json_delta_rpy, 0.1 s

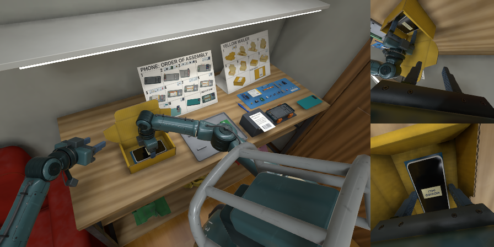R 559 50 22, 0 1 -100, -100 -2 0, 80. L 564 243 196, 59 -59 -55, 69 73 -4, 52. Base. Camera 64 186 792, 55 -36 -75, -48 -87 6

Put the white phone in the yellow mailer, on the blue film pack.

{"right": {"grip": 0.78}}
